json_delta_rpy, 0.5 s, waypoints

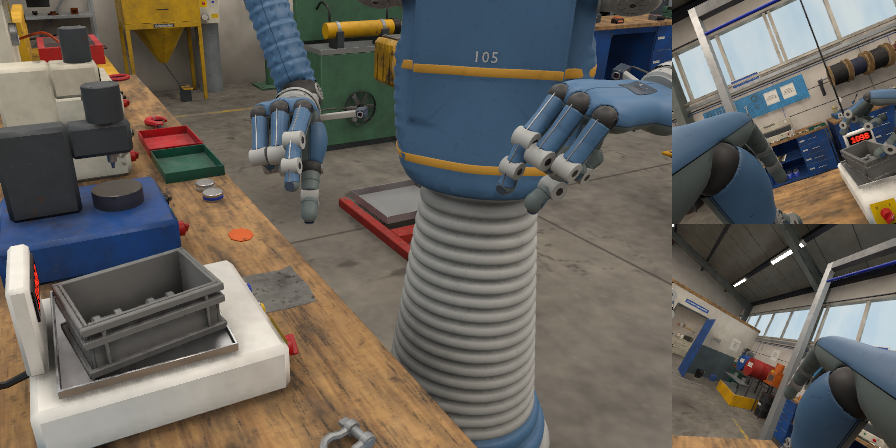R 782 -199 324, 68 29 -67, 69 6 72, 57, tips 27 18 198, 27 131 200, 11 70 120, -18 65 107. L 762 129 366, 29 -51 -81, -70 46 -54, 32, tips 27 -34 198, 27 -115 200, 10 -70 119, -19 -65 106. Camera 1566 137 662, -86 -30 -42, -33 94 0

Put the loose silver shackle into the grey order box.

{"right": {"position": {"x": 66.0, "y": 81.2, "z": -98.6}, "rotation": {"roll": -29.1, "pitch": 12.7, "yaw": 15.4}, "thumb": {"thumb_x": 0.0, "thumb_y": -0.5, "thumb_z": 0.0}, "index": {"index_x": 0.0, "index_y": 0.2, "index_z": 0.0}, "middle": {"middle_x": 0.0, "middle_y": 0.1, "middle_z": -0.1}, "ring": {"ring_x": -0.7, "ring_y": 0.0, "ring_z": 0.2}}, "left": {"position": {"x": 0.0, "y": 1.1, "z": -0.1}, "rotation": {"roll": -0.1, "pitch": 0.0, "yaw": 0.0}, "thumb": {"thumb_x": -0.1, "thumb_y": -0.2, "thumb_z": 0.1}, "index": {"index_x": -0.3, "index_y": 0.6, "index_z": 0.1}, "middle": {"middle_x": 0.3, "middle_y": 0.0, "middle_z": 0.2}, "ring": {"ring_x": 0.0, "ring_y": 0.2, "ring_z": -0.2}}}
